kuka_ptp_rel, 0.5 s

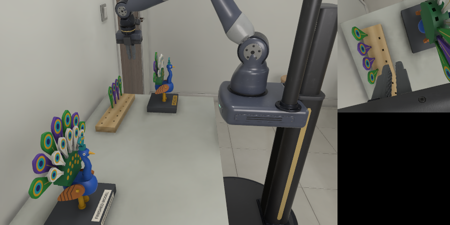R joints 13 45 67 -13 68 83, 580 -163 1040, -2 -20 -98, -100 2 2, 10. Torso joints 576. Base. Camera 297 1065 1392, 8 -88 -46, -100 -9 0

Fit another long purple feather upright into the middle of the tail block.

PTP_REL {A1 2.98, A2 22.57, A3 -28.70, A4 10.17, A5 8.30, A6 -6.12}
